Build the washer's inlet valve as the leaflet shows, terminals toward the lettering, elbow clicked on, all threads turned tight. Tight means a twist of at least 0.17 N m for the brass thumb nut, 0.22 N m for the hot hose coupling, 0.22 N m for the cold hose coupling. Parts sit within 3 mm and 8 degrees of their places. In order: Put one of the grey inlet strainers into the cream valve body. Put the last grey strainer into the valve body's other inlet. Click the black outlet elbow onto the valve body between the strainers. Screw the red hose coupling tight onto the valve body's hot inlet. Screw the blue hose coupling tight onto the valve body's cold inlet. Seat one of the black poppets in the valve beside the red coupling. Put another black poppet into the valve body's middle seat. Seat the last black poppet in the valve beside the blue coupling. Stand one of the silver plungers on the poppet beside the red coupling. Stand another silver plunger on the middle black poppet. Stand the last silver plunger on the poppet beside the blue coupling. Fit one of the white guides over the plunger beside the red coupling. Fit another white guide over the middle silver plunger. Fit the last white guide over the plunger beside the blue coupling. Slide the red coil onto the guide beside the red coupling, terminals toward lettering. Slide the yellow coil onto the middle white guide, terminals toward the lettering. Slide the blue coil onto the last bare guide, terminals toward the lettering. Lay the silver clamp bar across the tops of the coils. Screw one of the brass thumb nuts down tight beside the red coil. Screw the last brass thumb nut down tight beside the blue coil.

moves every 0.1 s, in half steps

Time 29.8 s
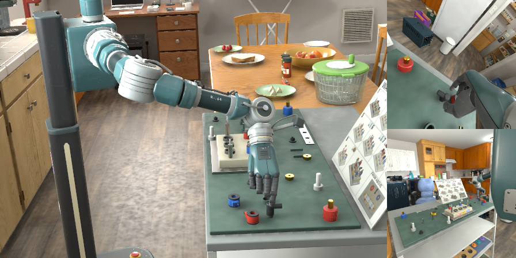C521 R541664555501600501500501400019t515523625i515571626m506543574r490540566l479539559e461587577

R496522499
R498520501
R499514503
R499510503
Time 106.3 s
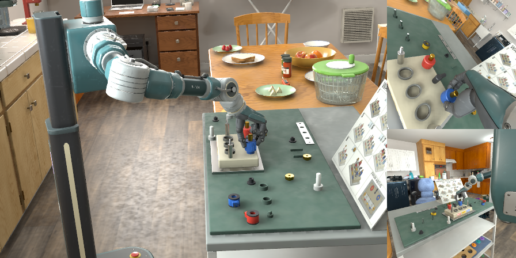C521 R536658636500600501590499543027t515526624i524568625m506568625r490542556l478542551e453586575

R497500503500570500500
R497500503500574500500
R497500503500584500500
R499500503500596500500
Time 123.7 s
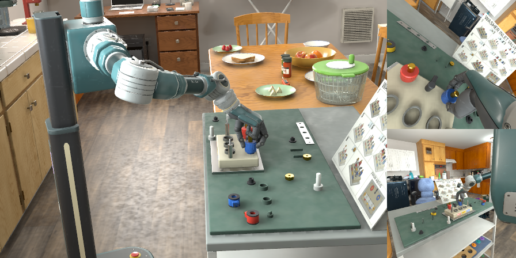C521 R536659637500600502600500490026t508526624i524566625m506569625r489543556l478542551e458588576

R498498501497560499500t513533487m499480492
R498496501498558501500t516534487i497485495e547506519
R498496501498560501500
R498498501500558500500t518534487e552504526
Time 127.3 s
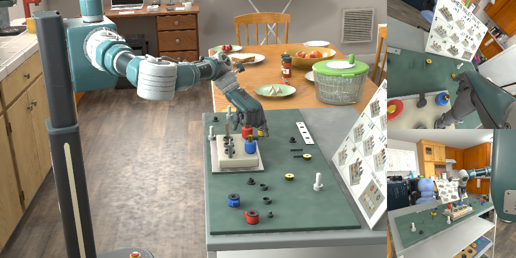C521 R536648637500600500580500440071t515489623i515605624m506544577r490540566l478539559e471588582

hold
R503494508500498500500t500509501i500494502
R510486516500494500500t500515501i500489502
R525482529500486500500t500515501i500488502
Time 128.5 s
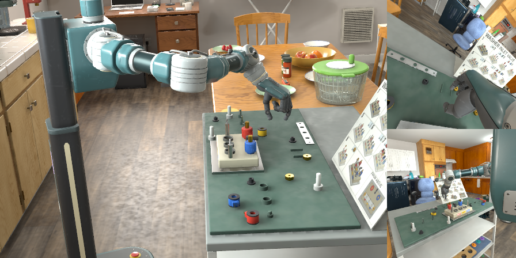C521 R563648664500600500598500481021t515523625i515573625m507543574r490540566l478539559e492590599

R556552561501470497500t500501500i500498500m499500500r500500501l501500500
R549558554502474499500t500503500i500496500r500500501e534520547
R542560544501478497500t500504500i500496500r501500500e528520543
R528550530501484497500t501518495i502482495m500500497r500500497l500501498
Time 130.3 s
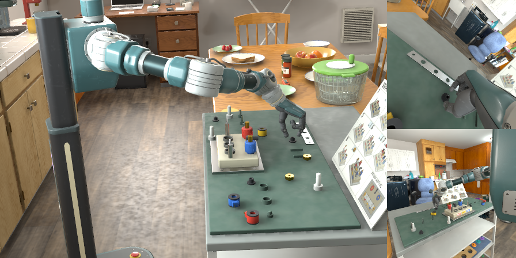C521 R577670677500600501600500503015t515526624i516567625m506543574r490540566l479539560e501598613

R496510501
R496506501
hold
hold
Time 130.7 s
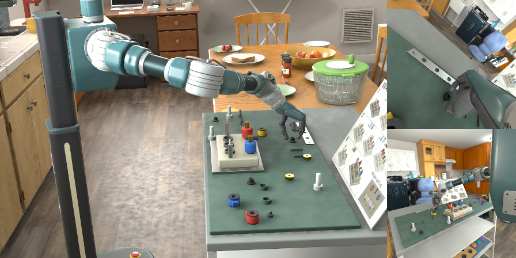C521 R577671677500600501600500503015t515526624i516567625m506543574r490540566l479539560e501599613

R498500501
hold
Rt499502500i499499500
Rt500505500i500497500
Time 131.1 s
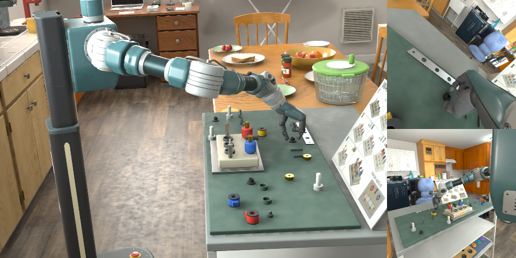C521 R577672677500600501600500503013t515527624i515567625m506543574r490540566l479539560e501599613

R496498501i500497500
Rt500504500i500496500
Rt500504500i500497500
Ri500496500
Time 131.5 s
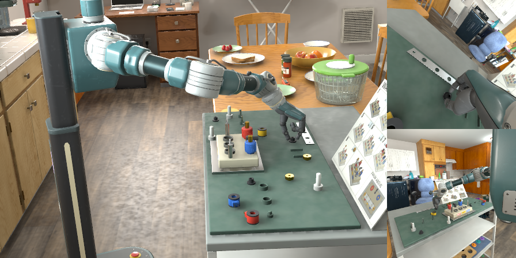C521 R576672677500600501600500503006t515532624i516563625m506543574r490540566l479539560e501599613

Rt500504500i500496500
Rt500504500i500496500
Ri500496500
Rt500503499i500497499
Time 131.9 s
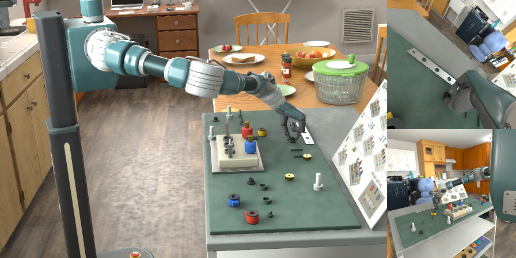C521 R576672677500600501600500503003t515534625i515561626m506543574r490540566l479539560e501599613

Rt500507497i501493497m500500498r500500498l500500498
Rt501511496i502490496m500500497r500500497l501500497
R498496501m500500497
R498486501m500500497r500500497l501500497
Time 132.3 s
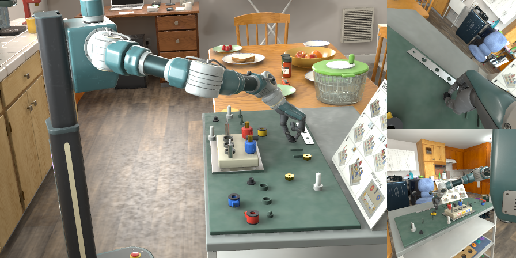C521 R577671677500600501600500503001t515535624i516560625m506543571r490540563l479539557e501599613

R496472501m500500497r500500497
R494448502m500500497l500500498
R489426500499498498500m500500497r500500497l500500498e494468483
R470414494499492498500e481462464
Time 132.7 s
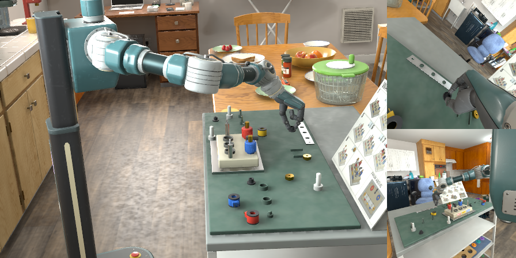C521 R575660677501600501600499505001t515535624i516560625m506544568r491540560l479539554e501595611

R447414489500486500500m500500497r500501497l500501498e470464451
R426424484500482500500e457470439
R412438481500480500500m500500497l500501498
R401460479500476500500m500501498r499501498
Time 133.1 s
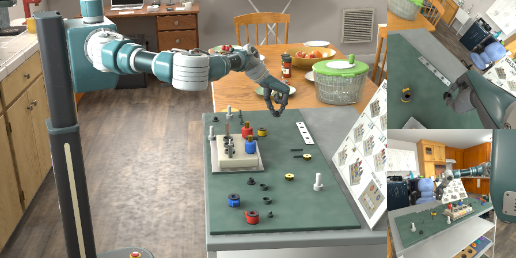C521 R560645673502600501598498517001t515535624i516560625m506544564r491541558l479540552e492589599

R394476479500474500500
R392490478500474500500
R390498478502474499500m500501499r500502499l500501499
R389502476502472499500
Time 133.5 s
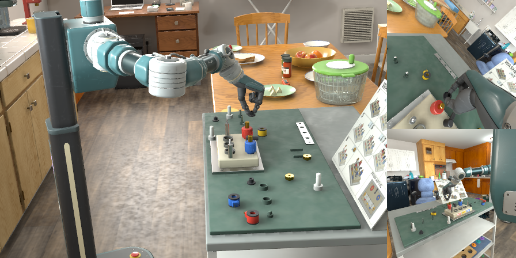C521 R537643668503600502593496535002t515535624i516560625m506545563r490542556l478541551e477588586

R394506477500474500500
R410518481500478500500
R432534488501482502500
R459552493501490502500
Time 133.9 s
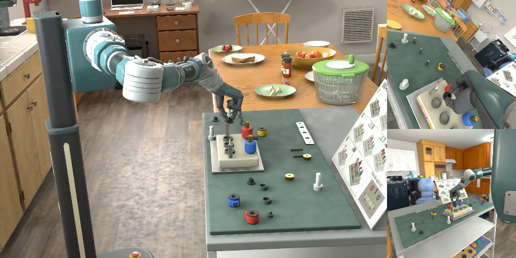C521 R521648664503600502587496549002t515535624i516560625m506545563r490543556l478541551e462588578

R482558498
R494548500500498500500
R498528501
R498512501
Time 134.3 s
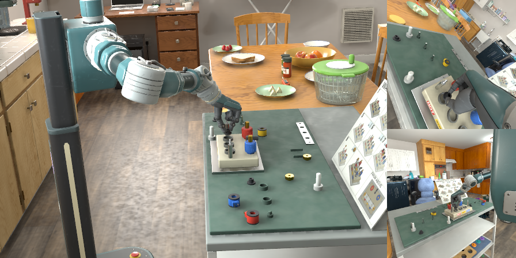C521 R520657664503600502587496550002t515535624i516560625m506545563r490543556l478541551e462589578

hold
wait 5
R496502501
R496506501
R496510501501500502500
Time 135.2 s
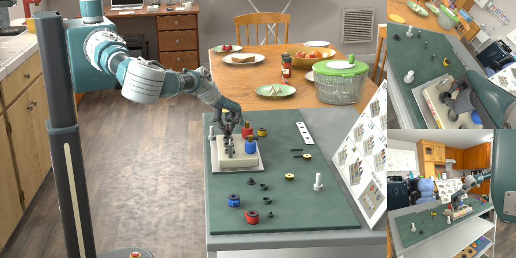C521 R520658664503600502587496550002t515535624i516560625m506545563r490543556l478541551e463589578

R498510501
R498510501
R498510501
R498510501
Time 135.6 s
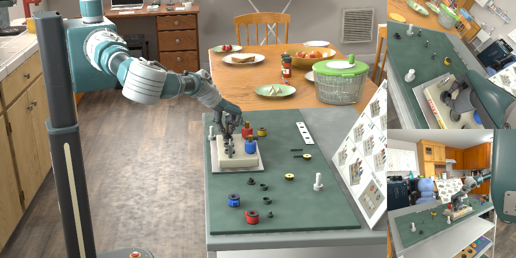C521 R520660664502600503587497550002t515535624i516560625m506545563r490543556l478541551e463589578

R499508503
R497504503
R496502501
R496500501
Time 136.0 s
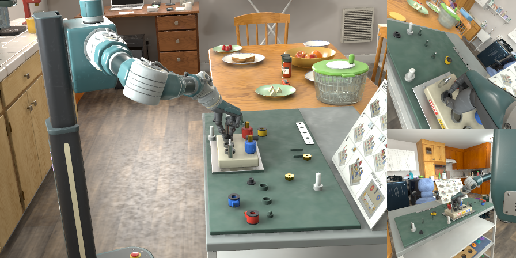C521 R520661664502600503587497550002t515536624i516560625m506545563r490543556l478541551e464589579

hold
Rt502507498i501493498
Rt500502499i500498499
Rt500499500i500501500
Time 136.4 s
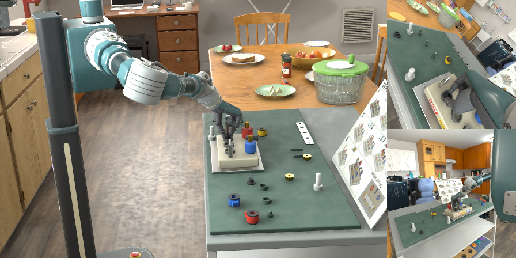C521 R520661664502600503587497550003t516535624i516561625m506545563r490543556l478541551e464589579

Rt500499500i500501500
Rt500498500i500501500
Rt500497500i500502500
R498498501t500493500i500506500m500500502r500499501l500499501
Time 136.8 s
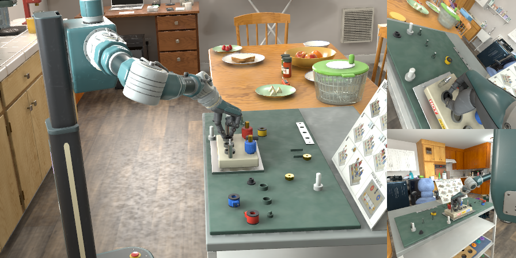C521 R520661664502600503587497550007t516532624i516563625m506545563r490543556l478541551e464589579

R498486501t499493500m500501504r500499502
R499470503i499504500m500499505r500498506l500499504
R496446506m500500506r500499504
R497428514m500499504r500497504l501499506
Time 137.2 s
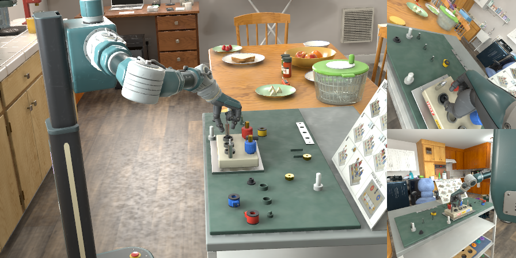C521 R520653665502600503587497550015t515526624i515568625m507545569r490541561l478540555e462588578

R494430536r500498503
R492446565t500499500m500500502r500499503l501499504
R489470593498500501500m500500502r500500502l500500502
R488488608t500499501r500500502e610500569
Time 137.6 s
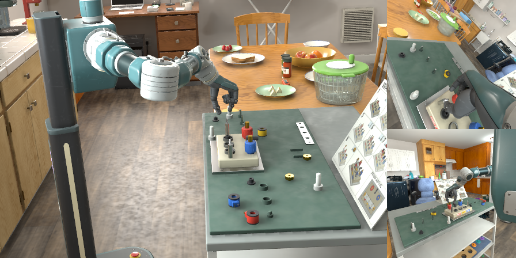C521 R518644679502600502587497550016t515526624i515568625m507545572r490539564l479539559e473589583

R487498615m500500502r500501502e614494584
R487498615
R484500614498500501500
R486504614m500499501
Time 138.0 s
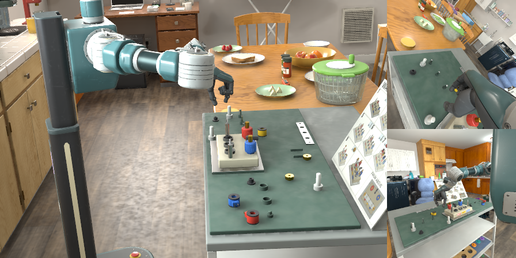C521 R516644703501600501587498550016t515525625i515568625m507544573r490540566l478539559e496589604

R487518611
R486532607501500502500e556524614
R486548603e544528610
R488560596500500500500
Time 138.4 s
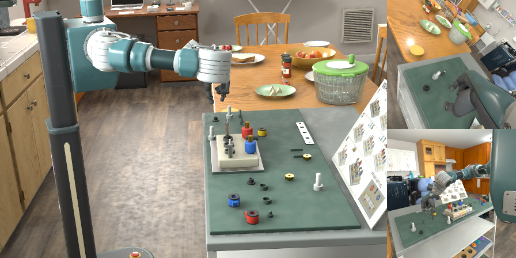C521 R514652725500600501587500550016t515525625i515568625m507544574r490540566l478539559e509594628

R489568583
R491564569500500500500
R493552545
R496534523
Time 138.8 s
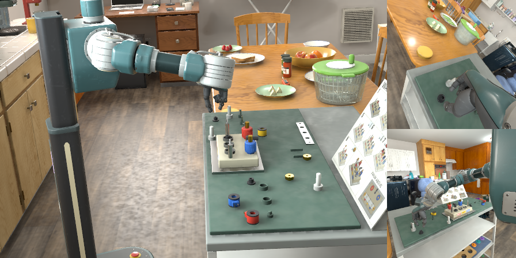C521 R512664737499600500587501550016t515525625i515568625m507544574r490540566l478539559e512603644

R496516506
R496504501
hold
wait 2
R500506500
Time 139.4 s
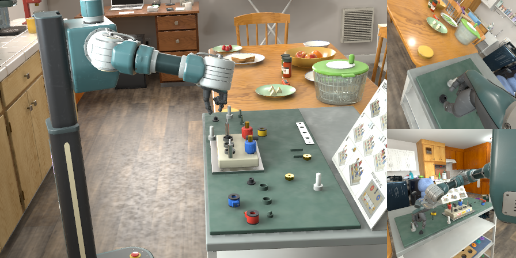C521 R512665738500600501587500550016t515525625i515568625m507544574r490540566l478539559e512604645

R499514498
R497520499e498504501
R498520501
R498518501
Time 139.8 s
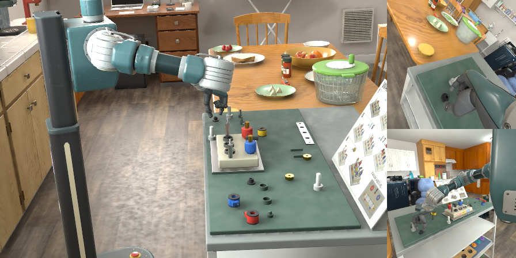C521 R512670738500600500587500550016t515525625i515568625m507544574r490540566l478539559e511605645

R498516501
R498512501
R496508501
R496504501
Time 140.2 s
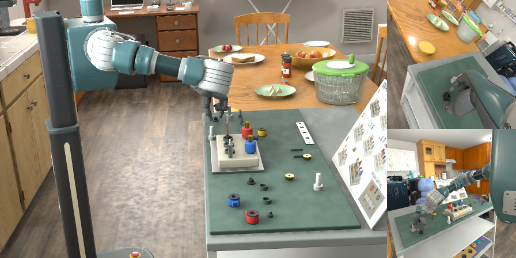C521 R512672738500600501587500550016t515525625i515568625m507544574r490540566l478539559e511607645

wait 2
Rt500504500i500498501
Rt500506500i500496501
Rt500506500i500495500
Rt500505500i500493500
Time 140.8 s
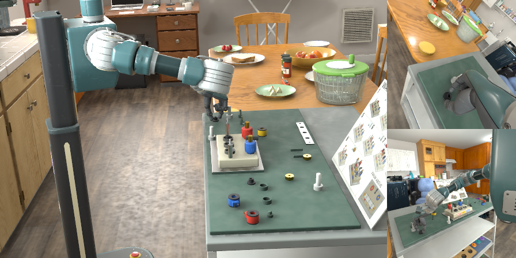C521 R512672738500600501587500550009t515530625i515565626m507543574r490540566l478539559e511607645

Rt500505500i500493500
Rt500505500i501494500
Rt500503500i501494500
Rt501505498i501493498
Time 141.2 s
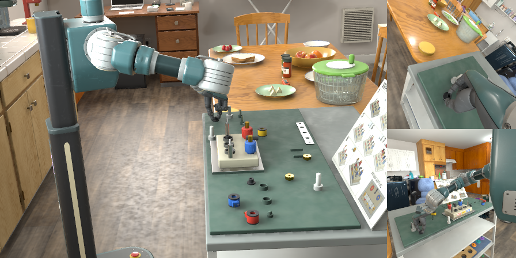C521 R512672738500600501587500550003t515533625i516560627m507543574r490540566l478539559e511607645

R498500501t501509497i502489496m500500498r500500498l501500498
Rt501513496i502487495m500500497r500500497
R498498501t502513496i502489496m500500497l501500497
R498488501t502514496i502488496m500500497r500500497
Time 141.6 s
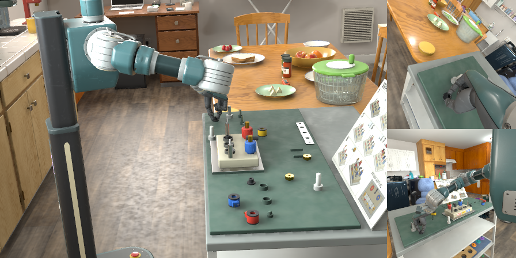C521 R512672738500600501587500550002t514534625i516557626m507544571r490540563l479539557e511607645

R498474501m500500497r500500497l500500498
R497450499m500500497r500500497l500500498
R498430494e508458487
R500418477m500500497r500500497l500501498e505446473
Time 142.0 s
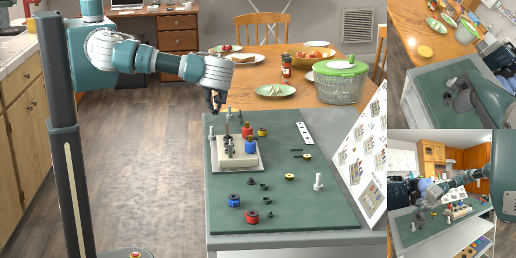C521 R513663737500600501587500550002t514534625i516558626m507544568r491540560l479539555e512602644

R501416455
R503422433499500498500t503512496m500500497l500501498
R504436418m500500497r499501498l500501498
R505454407
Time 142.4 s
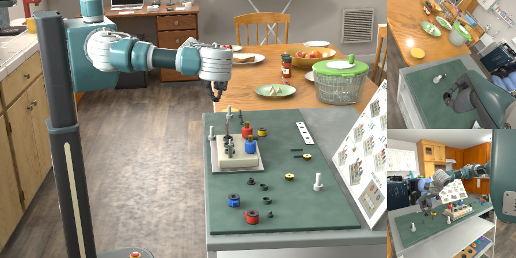C521 R513647724501600501587499550002t515534624i516558626m507544564r490540558l479541552e510592630

R507470402500500500500
R507484397m500501499r500502499l500501499e440482381
R507494395e428484384
R507498395500500500500e416492390
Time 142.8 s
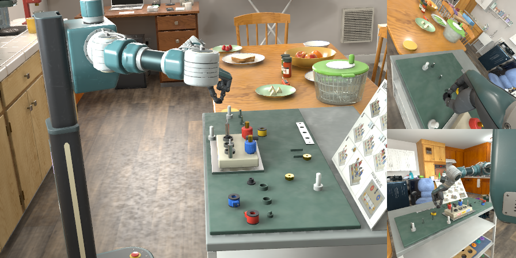C521 R515643702501600501587498550002t515534624i516558626m507545563r490542556l478542551e498589606

R507500395e404498394
R507500395499500498500e396494401
R507500395
R507500395
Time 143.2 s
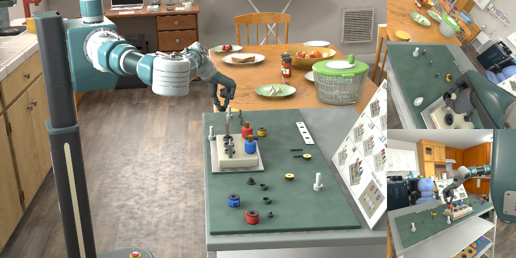C521 R517643680502600501587497550002t515534624i516558626m507545563r490542556l478542551e477588586

R507506395500500500500
R506520400
R506534406
R504550424
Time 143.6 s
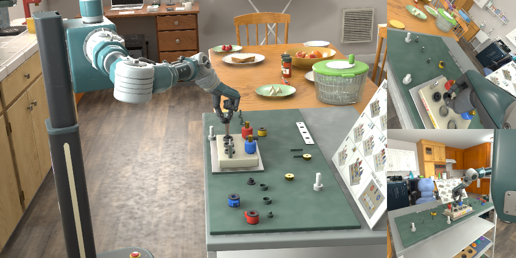C521 R519647659502600502587497550002t515534624i516558626m507545563r490542556l478542551e455587575

R502558446501500497500t503513496r500501500
R501548472
R499530492
R499514503
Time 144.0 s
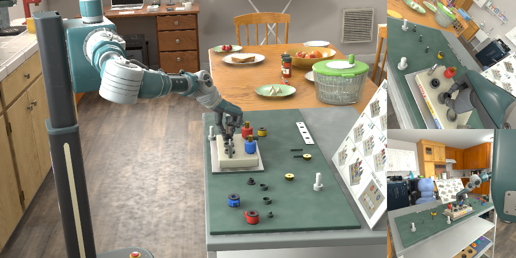C521 R520656651503600503587496550002t515534624i516558626m507545563r490543556l478542551e450586574

hold
hold
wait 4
R498502501
R500504500501500502500
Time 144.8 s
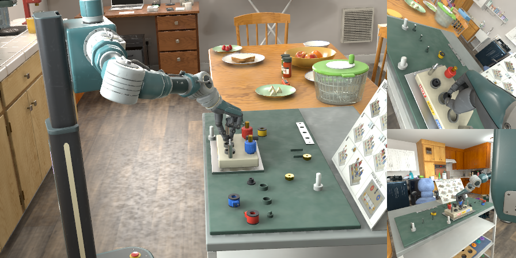C521 R520657651504600502587496550002t515534624i516558626m507545563r490543556l478542551e450586574

R499508503
R499510503
R498510501
R498510501
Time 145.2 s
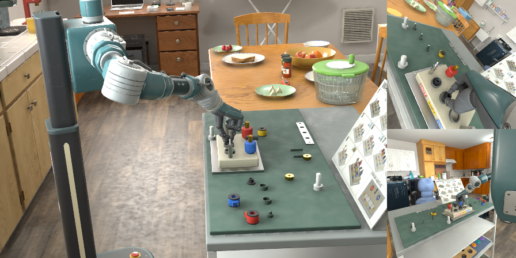C521 R520659651502600503587496550002t515534624i516558626m507545563r490543556l478542551e451586574

R497510503
R497508503
R498504501
hold
